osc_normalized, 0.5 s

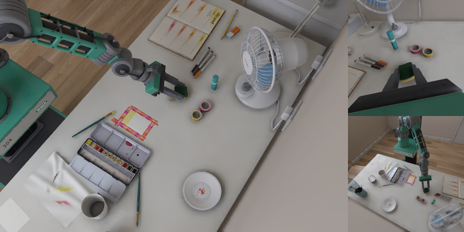R 533 460 24, 64 37 -67, 51 -86 1, 40. Camera 863 -43 1121, -24 34 -91, 83 56 -1

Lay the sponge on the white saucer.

[-0.128, -0.256, 0.000, 0.006, -0.002, 0.000, 0.31]
